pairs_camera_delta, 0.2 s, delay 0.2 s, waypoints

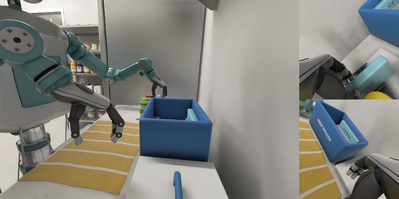R -125 89 331, 0 97 25, 96 -7 27, 61, tips 15 9 124, 21 85 126, 4 86 125. L 52 -7 855, -10 96 25, -98 -14 11, 18, tips 15 -29 124, 21 -62 125, 4 -62 125. Base. Camera 292, 0 -97 -24

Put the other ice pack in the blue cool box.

R: position x=+0 y=+0 z=+0 rotation rx=-0.1 ry=+0.0 rz=-0.1 grip=+1 thumb thumb_x=+0 thumb_y=+0 thumb_z=+0 index index_x=+0 index_y=-1 index_z=+0 middle middle_x=+0 middle_y=+0 middle_z=+0 | L: position x=+0 y=-4 z=-1 rotation rx=+0.6 ry=+0.0 rz=-0.3 grip=-16 thumb thumb_x=+3 thumb_y=-25 thumb_z=-9 index index_x=-1 index_y=+15 index_z=-5 middle middle_x=+1 middle_y=+8 middle_z=-3 | base forward=+0 left=+0 turn_left=+0.0
